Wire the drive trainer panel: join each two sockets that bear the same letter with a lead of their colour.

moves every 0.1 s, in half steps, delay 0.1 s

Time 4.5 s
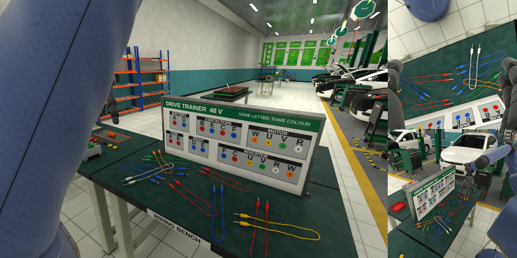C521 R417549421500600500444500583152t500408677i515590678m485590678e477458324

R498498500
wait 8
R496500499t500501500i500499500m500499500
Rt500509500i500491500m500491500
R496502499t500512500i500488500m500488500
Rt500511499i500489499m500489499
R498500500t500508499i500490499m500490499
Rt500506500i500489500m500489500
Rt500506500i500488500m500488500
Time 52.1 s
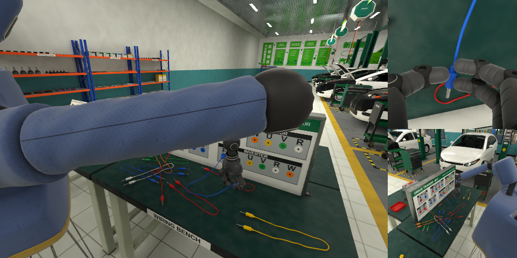C521 R553646439514598512442499581005t500484659i515511659m485512661e536515331

R472392568498464502500t500517490i500488494m500485492e479440545
R481386564495456503500t500518488i500486492m500483490
R491384557495456503500t500520486i500485491m500481489
R496386552497458504500e472440537
R499398545498464502500i500485491e472444537
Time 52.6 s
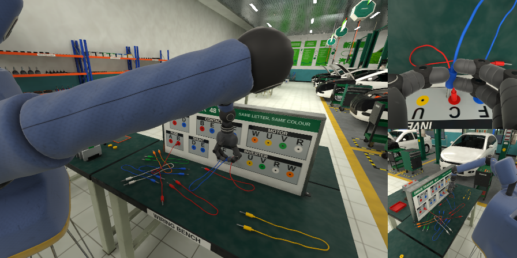C521 R546617456508599513418500558004t500485659i515511659m485512661e530497342

R506418544498476500500
R510444541498488500500
R512470533
R509486524500498500500t500517489i500487493m500484491
R504494511t500515491i500489494m500486492
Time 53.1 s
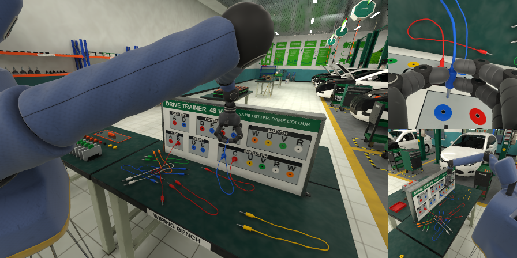C521 R548598467505599512409500541004t500485659i515510659m485512661e524487351

hold
hold
R496496501
hold
R499498506500502498500
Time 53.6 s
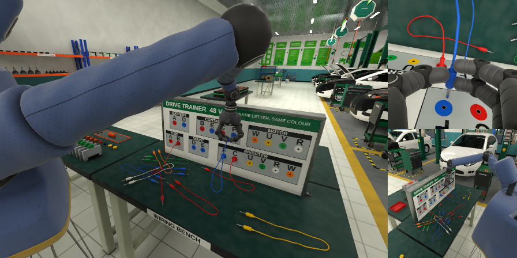C521 R549598469505599512408499540005t500484659i515511659m485512661e524487353

R504496511500504498500
R509492518498504500500
R510492522498504500500
R509496524500504498500
R508500520
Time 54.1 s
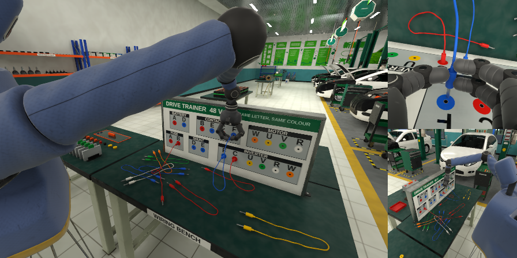C521 R552597472506599512410500543005t500484659i515511659m485512661e523487357

R509502518
R509498518
R510496520
R512496523
R511496525t500517489i500488493m500484491e489506537
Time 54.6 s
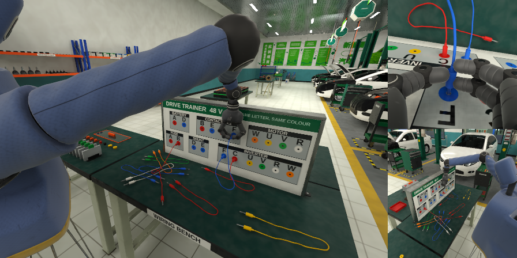C521 R555598478506599512410500544005t500484659i515511659m485512661e521489362

R511496525t500519488i500486492m500483490
R511496525t500520486i500485491m500481489
R510496522
R510494520t500520486
R510496520
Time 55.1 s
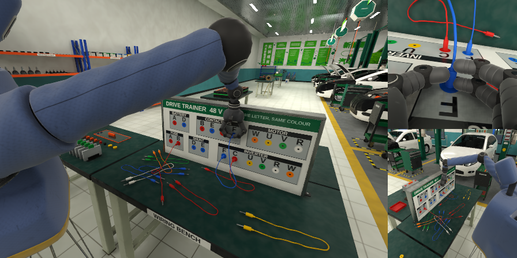C521 R557598481506599512410500544004t500485659i515511659m485512661e519490368

hold
hold
hold
hold
R502496509
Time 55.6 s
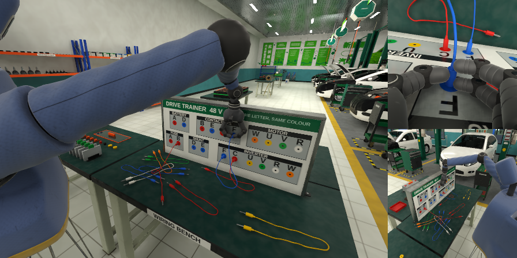C521 R557598482506599512410500544004t500485659i515511659m485512661e519491369

R498496502500500498500t500516489i500489494m500486491
R498494500t500504496i500500498m500498496
R496494499t500493501i500510501m500508499
R491488494500500500500t500491501i500512501m500510499
R485482485t500490501i500512502m500511500
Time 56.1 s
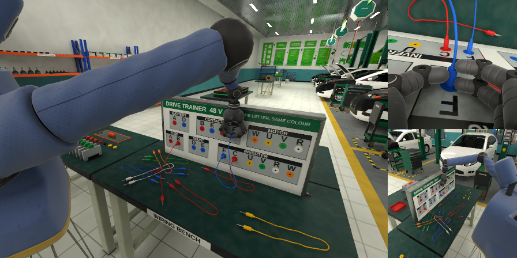C521 R557598482507599512410501544012t500482659i515516659m485516659e520490367

R475476473t500496499i500505500m500506500
R465474460500502500500i500501500m500502500
R451480450500504502500m500499500
R437492449500506502500e510488451
R428518463498508502500
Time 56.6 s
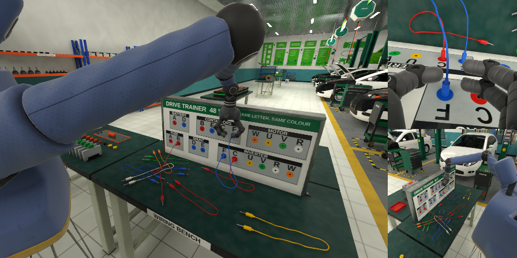C521 R548593471507599512411501546025t500475658i515523660m485523660e522486356

R420548480498510502500
R422582503498512502500
R427600518500512502500e515560536
R431610527500512502500e511564549
R437610528500514500500e508570554
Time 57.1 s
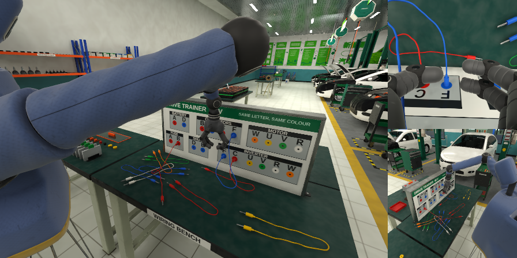C521 R529612470508599510417501555025t500475658i515523660m485523660e525492356

R446612528500512500500e506576554
R454610526502510500500e504576550
R468596518
R480578510500504500500
R489552504
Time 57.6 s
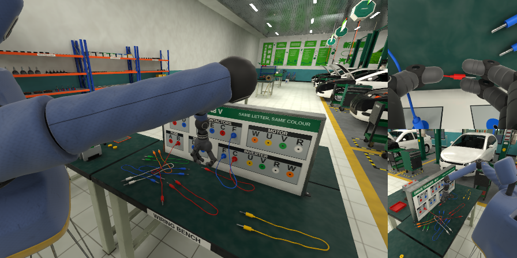C521 R518641476508599509422500563025t500475658i515523660m485523660e526510369

R494532501
hold
R498502500
hold
R498498502
R499496504
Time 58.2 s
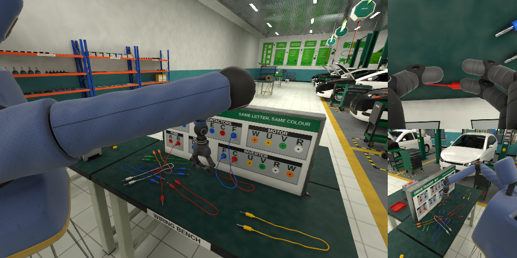C521 R517648477508599509423501563025t500475658i515523660m485523660e526516371

R515500517
R531502531e491510523
R534506535e491514525
R532506533e491514523
R527508528502500500500e494518521
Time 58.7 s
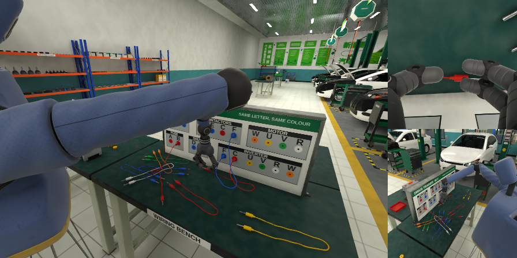C521 R522649482508599509423500563025t500475658i515523660m485523660e525518375

R524510525e494518519
R519514518
R513520515t500501500
R508526512
R505528507
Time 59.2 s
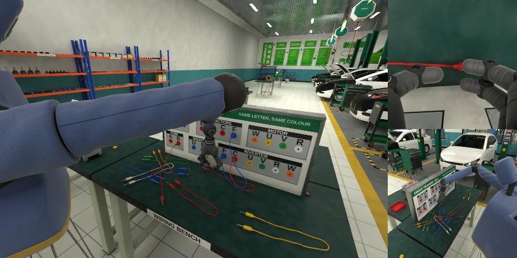C521 R529653488507599510423499563025t500476658i515523660m485523660e523521380

R501522504
R498516500
R491508492
R487500483
R484496477
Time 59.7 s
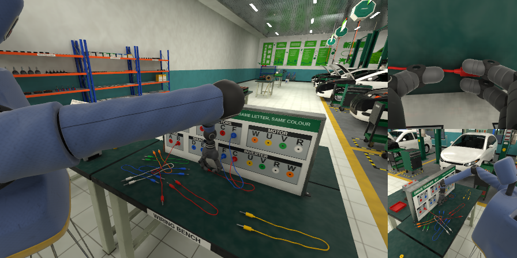C521 R529659488508599510423500563024t500476658i515523660m485523660e524526380

R481496474
R479498471
R480498469e508494481
R480498469
R479498473
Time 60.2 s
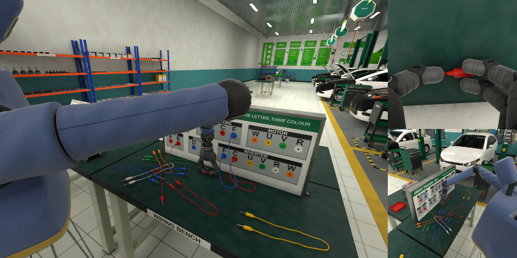C521 R525659481508599510423500563024t500476658i515523660m485523660e526524375

R482498476
R486496479
R490488488
R494478497
R498466502
